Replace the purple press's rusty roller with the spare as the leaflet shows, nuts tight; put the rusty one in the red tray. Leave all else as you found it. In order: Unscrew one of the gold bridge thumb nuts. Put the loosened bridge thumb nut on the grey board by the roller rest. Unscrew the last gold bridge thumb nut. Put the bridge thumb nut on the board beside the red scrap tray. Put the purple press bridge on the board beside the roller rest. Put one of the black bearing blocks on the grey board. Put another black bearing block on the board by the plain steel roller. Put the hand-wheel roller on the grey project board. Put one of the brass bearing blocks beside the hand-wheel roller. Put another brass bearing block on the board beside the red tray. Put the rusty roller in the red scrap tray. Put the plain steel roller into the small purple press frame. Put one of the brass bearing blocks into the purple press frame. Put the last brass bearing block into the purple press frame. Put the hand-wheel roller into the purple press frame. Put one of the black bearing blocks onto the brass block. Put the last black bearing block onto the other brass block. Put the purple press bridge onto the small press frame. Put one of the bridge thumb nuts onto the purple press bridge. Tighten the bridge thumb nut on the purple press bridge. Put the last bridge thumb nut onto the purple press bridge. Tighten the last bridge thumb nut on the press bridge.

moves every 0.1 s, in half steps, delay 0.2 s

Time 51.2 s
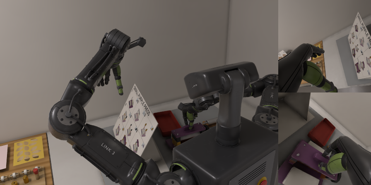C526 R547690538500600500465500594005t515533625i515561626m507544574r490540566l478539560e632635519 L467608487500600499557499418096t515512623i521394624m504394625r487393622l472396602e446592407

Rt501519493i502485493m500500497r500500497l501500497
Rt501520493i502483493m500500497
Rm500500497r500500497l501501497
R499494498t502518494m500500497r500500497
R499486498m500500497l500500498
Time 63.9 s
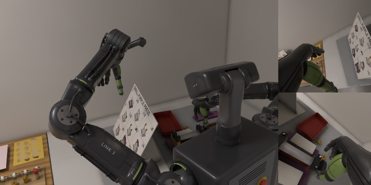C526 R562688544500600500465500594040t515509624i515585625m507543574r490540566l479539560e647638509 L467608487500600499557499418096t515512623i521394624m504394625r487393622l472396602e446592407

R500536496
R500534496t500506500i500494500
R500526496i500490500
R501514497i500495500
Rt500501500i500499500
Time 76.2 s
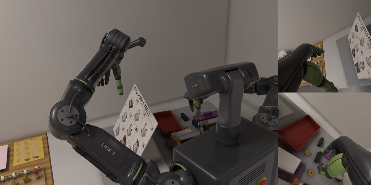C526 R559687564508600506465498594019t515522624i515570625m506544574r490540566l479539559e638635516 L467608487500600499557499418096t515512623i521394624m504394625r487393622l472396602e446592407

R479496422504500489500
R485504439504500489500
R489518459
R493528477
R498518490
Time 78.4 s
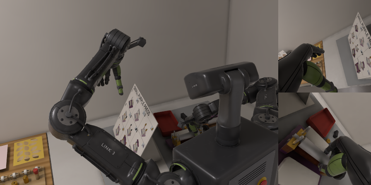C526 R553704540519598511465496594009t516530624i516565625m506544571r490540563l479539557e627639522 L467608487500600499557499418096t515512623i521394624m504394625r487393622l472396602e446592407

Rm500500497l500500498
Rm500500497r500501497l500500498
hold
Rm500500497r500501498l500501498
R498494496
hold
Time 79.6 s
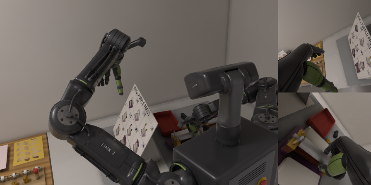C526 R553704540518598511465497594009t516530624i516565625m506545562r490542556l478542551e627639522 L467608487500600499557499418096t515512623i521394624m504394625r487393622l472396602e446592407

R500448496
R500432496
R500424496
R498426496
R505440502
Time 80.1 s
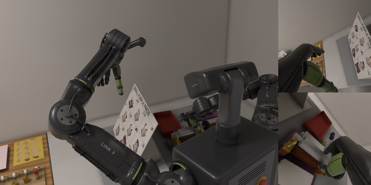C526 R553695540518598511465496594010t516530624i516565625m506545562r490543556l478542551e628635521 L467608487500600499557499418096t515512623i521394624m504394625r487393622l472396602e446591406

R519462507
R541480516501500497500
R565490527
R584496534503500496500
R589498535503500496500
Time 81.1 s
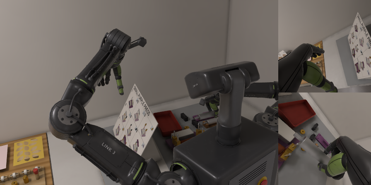C526 R582684552523597512465497594010t516530624i516565625m506545562r490543556l478542551e654638503 L467608487500600499557499418096t515512623i521394624m504394625r487393622l472396602e446592406

R544510515503500496500
R527528510
R521552508
R524572509e506510489
R528582509502502499500e505510491
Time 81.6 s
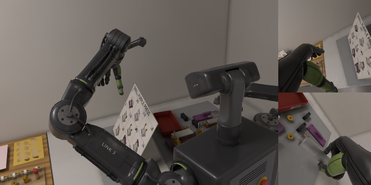C526 R598688559525596513464496593010t516530624i516565625m506545562r490543556l478542551e662641493 L467608487500600499557499418096t515512623i521394624m504394625r487393622l472396602e446592406

R526578508e500506496
R521566508502500499500
R512548503
R505532497
R500516496
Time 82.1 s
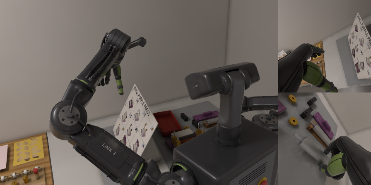C526 R606710563526596514465496594010t516530624i516565625m506545562r490543556l478542551e663643492 L467608487500600499557499418096t515512623i521394624m504394625r487393622l472396602e446592407

R498506496
R499502498500500500500t500509498i500491498
R499500498t500501500i500499500
R498498496t500498500i500502500
Rt500496500i501504500
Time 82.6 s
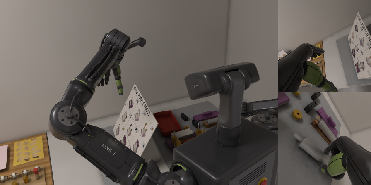C526 R606716563526595514465496594010t516530624i516565625m506545562r490543556l478542551e662643493 L467608487500600499557499418096t515512623i521394624m504394625r487393622l472396602e446592406

hold
hold
Rt500498500m500499502r500499502l500499501
Rt500498500i499501500m500499506r500499504l501498503
Rm500500507r501497505l501498506
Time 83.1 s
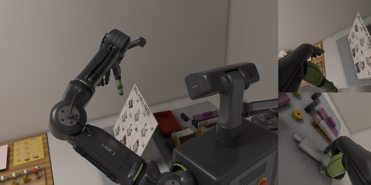C526 R606716563526595514465496594017t516525624i517569626m506545562r490543556l478542551e662643493 L467608487500600499557499418096t515512623i521394624m504394625r487393622l472396602e446592407

R501500497t499499500m500500506r500499506l500499504
Rt499499500i499501500m500500506l500500502
R501498497r500501503l500500502
Rr500500502
Rr500500502
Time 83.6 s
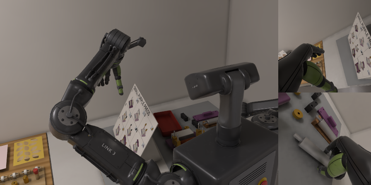C526 R606717563526595514465496594018t515523624i515570625m507544572r490540563l478540556e662643493 L467608487500600499557499418096t515512623i521394624m504394625r487393622l472396602e446592407

R501494497m500500501r500500502l501500501
R501482497l501500501
R498466496r500500501
R498450496l500499501
R498444496t500494500i500506500
R488448493497500504500t500486500i500514500
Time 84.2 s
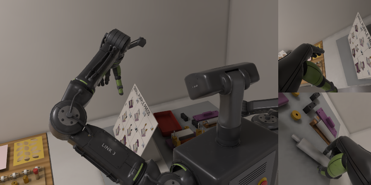C526 R607713563526595514465496594019t515523624i515571625m507543574r490541566l479540559e662643492 L467608487500600499557499418096t515512623i521394624m504394625r487393622l472396602e446592407

R471458485495500509500
R450460477494500516500t500491500
R435458469491500519500
R427458466489498523500
R426458464489498523500
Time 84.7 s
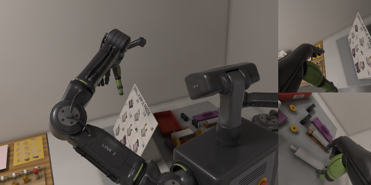C526 R600701560520597511465497594039t515510624i515584626m507544574r490540566l478539559e663643491 L467608487500600499557499418096t515512623i521394624m504394625r487393622l472396602e446592407

R426458464489500523500
R426458464488500526500
R424458465488500526500
R428462465489500523500
R440472471491498519500e482488519
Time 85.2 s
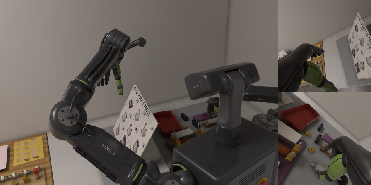C526 R579690551497600501465499594040t515509624i515585625m507544574r490540566l478539559e659641497 L467608487500600499557499418096t515512623i521394624m504394625r487393622l472396602e446592407

R454486477492498517500e489490514
R471508485496500511500e490496507
R487524491e494502505
R495516494e496502502
Re497500499
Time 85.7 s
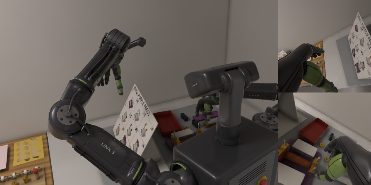C526 R563686544481598493465500594040t515509624i515585625m507544574r490540566l478539559e655639502 L467608487500600499557499418096t515512623i521394624m504394625r487393622l472396602e446591407

R501498497500500500500
hold
R499502498
R499524498
R499550498
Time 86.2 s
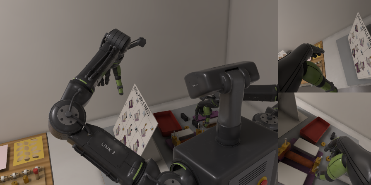C526 R563688544480598493465500594040t515509624i515585625m507544574r490540566l478539559e655639502 L467608487500600499557499418096t515512623i521394624m504394625r487393622l472396602e446591407

R499564498
R499562498t500506500i500494500
R501542497i500490500
R500520496i500494500
Rt500501500i500499500
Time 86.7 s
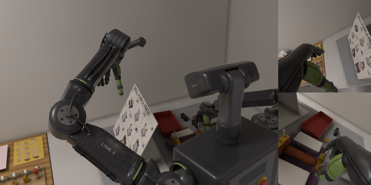C526 R563701544481598493465500594039t515510624i515584626m507544574r490540566l478539559e653641503 L467608487500600499557499418096t515512623i521394624m504394625r487393622l472396602e446591407

Rt501507500i501495500m500500499r500500499l501500499
Rt501512499i501488499m500500497r500500497l501500497
Rt501515499i501485498
Rm500500497r500500497l501500497
Rt501515498i502484497m500500497r500500497l501501497
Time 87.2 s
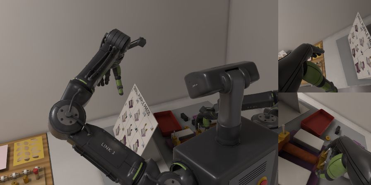C526 R563704544481598493465500594033t515513624i515580626m507544573r490540565l479539558e653641503 L467608487500600499557499418096t515512623i521394624m504394625r487393622l472396602e446591407

Rm500500497
R499494498m500500497r500500497l500500498
R499488498i501485498m500500497r500500497l500500498
R499472498
R500454496m500500497r500501497l500501498
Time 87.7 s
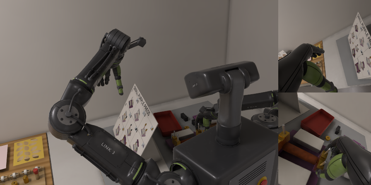C526 R563704544481598493465500594033t515513624i516579625m507544568r490540561l479540554e653641503 L467608487500600499557499418096t515512623i521394624m504394625r487393622l472396602e446591407

R500434496
R499418498
R499418498m500501498r499501499l500501499
R501428497
R510452502
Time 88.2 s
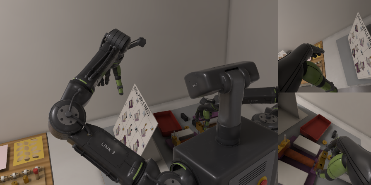C526 R563691544481598493465500594033t515513624i515579625m507544564r490541557l479540552e655640502 L467608487500600499557499418096t515512623i521394624m504394625r487393622l472396602e446591406

R520474506r500502499l500501500
R530502508
R536526510
R530552508
R521572508
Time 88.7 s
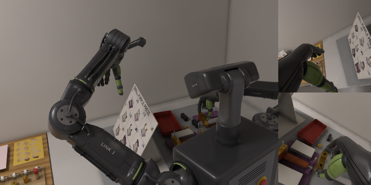C526 R567681546481598493465500594033t515513624i515579625m507545563r490543556l478542551e657639499 L467608487500600499557499418096t515512623i521394624m504394625r487393622l472396602e446591407

R518582505
R517578503
R517566503
R512552501
R506538499
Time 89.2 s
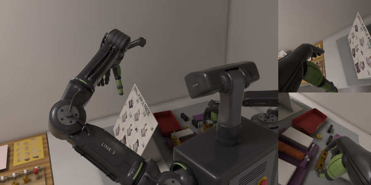C526 R574701548481598493465500594033t515513624i515579625m507545563r490543556l478542551e660641496 L467608487500600499557499418096t515512623i521394624m504394625r487393622l472396602e446591407

R501524497
R499512498
R499506498t500511499i501488499
R501502497t500504500i500496500
R500500496t500499500i500501500
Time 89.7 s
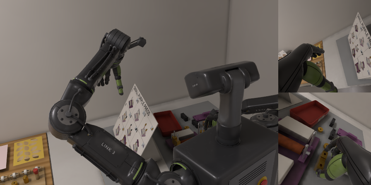C526 R575712549481598493465500594033t515513624i515579625m507545563r490543556l478542551e659642497 L467608487500600499557499418096t515512623i521394624m504394625r487393622l472396602e446591406

Rt500497500i500503500
Rt500495500i500504500
R499498498
Rm500500501
Ri500501500m500499505r500499502l500500503
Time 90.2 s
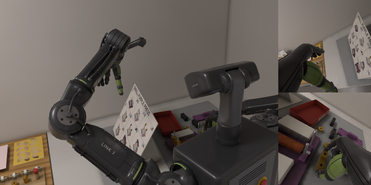C526 R575713548481598493465500594038t515511624i515583625m507545563r490543556l478542551e659642497 L467608487500600499557499418096t515512623i521394624m504394625r487393622l472396602e446591407

Rt501500500m500500506r500498506l501498505
R501486497t500501500m500500506r500498504l501497506
R500466496m500500506r500498506l500499503
R493440494m500499505r500499505l500500502
R482420491l500500502
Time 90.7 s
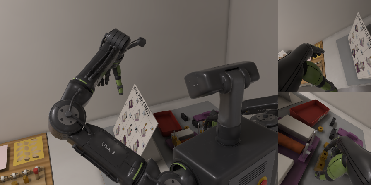C526 R575712549481598493465500594041t515508624i515584626m507544569r490541560l479540555e659642497 L467608487500600499557499418096t515512623i521394624m504394625r487393622l472396602e446591407

R474410486
R466410485r500500501
R453426480m500500501l501500501
R436452472
R421474468e447482556 Le500500500
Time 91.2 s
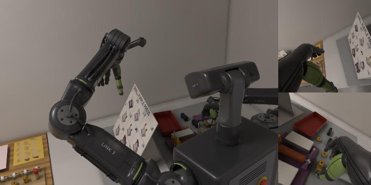C526 R570691547480598493465500594040t515509624i515585626m507543574r490540565l478540558e659640497 L467608487500600499557499418096t515512623i521394624m504394625r487393622l472396602e446591407

R411486465
R407488462
R405492458
R414494463
R431500470
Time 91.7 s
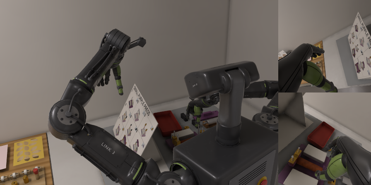C526 R549684539481598493465500594040t515509624i515585626m507543574r490540566l479540559e643636512 L467608487500600499557499418096t515512623i521394624m504394625r487393622l472396602e446591407

R452510478
R474522486
R488522493
hold
hold
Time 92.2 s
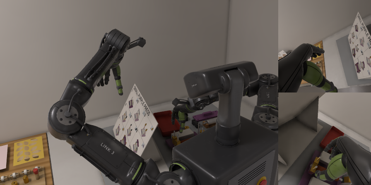C526 R532686532481598493465500594040t515509624i515585626m507543574r490540566l479540559e626635522 L467608487500600499557499418096t515512623i521394624m504394625r487393622l472396602e446591406

hold
R501498497
R501514497
R500540500e496512502
R500558500e493518503
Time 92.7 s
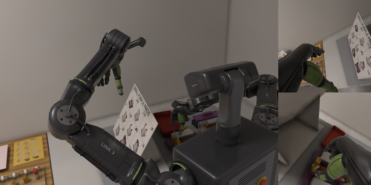C526 R531688532480598493465500594040t515509624i515585626m507543574r490540566l479540559e626636522 L467608487500600499557499418096t515512623i521394624m504394625r487393622l472396602e446591406

R500564500
R500554500t500511500i500490500
R501532497t500503500i500496500m500500499
R500510496t500502500i500497500m499500500
R501502497t500502500i500497500
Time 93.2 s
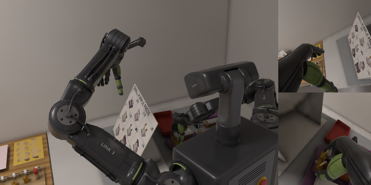C526 R531703533481598493465500594034t515512625i515581626m507543574r490540566l479540559e624641523 L467608487500600499557499418096t515512623i521394624m504394625r487393622l472396602e446591406

Rt501508499i501490499m500500498r500500498l500500499
Rt501513498i502485498m501500497r500500497l500500497
Rt501514498i502485498
Rt501515498i502484498m500500497r500500497
Ri501484498m500500497r500500497l501501498
R498496496m500500497l501501498
R498492496m500500497r500500497l501501498
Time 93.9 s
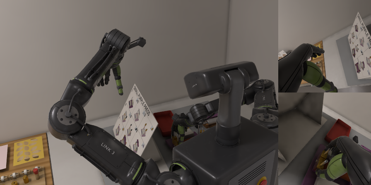C526 R531704533481598493465500594033t515514624i515579625m507543570r490540562l479540556e624642523 L467608487500600499557499418096t515512623i521394624m504394625r487393622l472396602e446591406

R501480497m500500497l500500498
R501462497m500500497r500501497l500500498
R501444497
R501424497m500501497l500501498
R499418498
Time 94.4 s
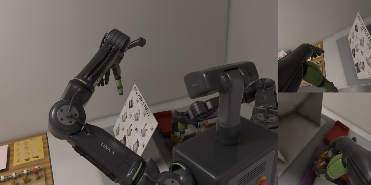C526 R531699533481598493465500594033t515513624i515579625m507543566r490540558l479541553e625641523 L467608487500600499557499418096t515512623i521394624m504394625r487393622l472396602e446591406

R499422498r499501499
R503440505
R506462522e506480495
R511480548m500501499r500501499
R519492575
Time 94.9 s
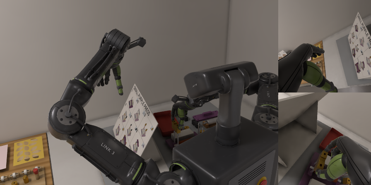C526 R532681534480598493465500594033t515513624i515579625m507544563r490542557l478542551e626634522 L467608487500600499557499418096t515512623i521394624m504394625r487393622l472396602e446591406

R524508590
R525522596
R523534593
R523540591
R521546587
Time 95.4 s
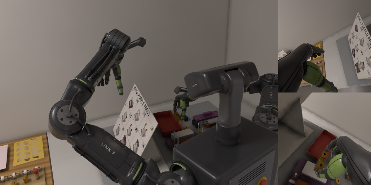C526 R537684557481598492465500594034t515513624i515579625m507545562r490542556l478542551e631635520 L467608487500600499557499418096t515512623i521394624m504394625r487393622l472396602e446591406

R521548587501502502500
R519548584
R519550579
R516554568e468516513
R510556550
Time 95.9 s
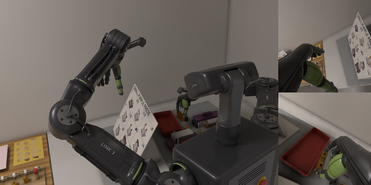C526 R544698581480598492465501594034t515513624i515579625m507545562r490542556l478542551e628640521 L467608487500600499557499418096t515512623i521394624m504394625r487393622l472396602e446591406

R505548529
R502534508
R498518496
R500508496
R498504496t500508499i501492499
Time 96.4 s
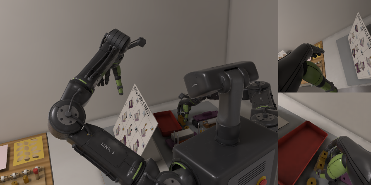C526 R546711591480598492465500594034t515513624i515579625m507545562r490542556l478542551e621645524 L467608487500600499557499418096t515512623i521394624m504394625r487393622l472396602e446591406

R498502496t501500500i500499500
R498500496t500498500i500502500
Rt500496500i500504500
Rt500496500i500505500
hold
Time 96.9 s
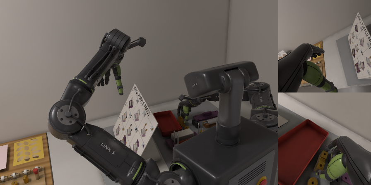C526 R546713591480598493465500594037t515511624i515581625m507545562r490542556l478542551e621646524 L467608487500600499557499418096t515512623i521394624m504394625r487393622l472396602e446591406

Rt500499500m500499505r500498503l501498502
R501488497m500498507r500498506l501498506
R501466497t500501500m500499508r500500505l500499504
R500450487t500513500i500489500m500500508r500500507l500499506
R500448471501500497500
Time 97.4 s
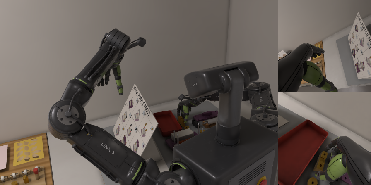C526 R546711591480598493465500594041t515508624i515585626m507544568r490540560l479540555e621645524 L467608487500600499557499418096t515512623i521394624m504394625r487393622l472396602e446591406

R499448450502500495500t500511500i500489500
R500446429503500492500t500509500i500494500
R500444416504500489500t500507500i500494500
R499442412502500490500t500502500i500494500
R499444412502498490500i500498500
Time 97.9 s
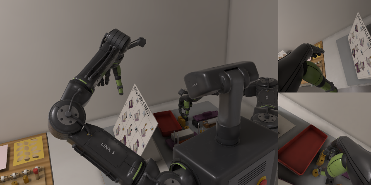C526 R547698579485599495466500594020t515523624i515572626m507544574r490540566l479539559e628640521 L467608487500600499557499418096t515512623i521394624m504394625r487393622l472396602e446591406

R500450410504498489500t501504499i501494499m500500499
R500460405504500489500t500502500i500499500m499500500
R500474401501500488500t501504499i501494499e501478497
R500486405501500488500t501508498i501491497m500500497r500500497l500501498e496482502
R500494416502500490500t500500501i500501500m500500501r500500501l500500501
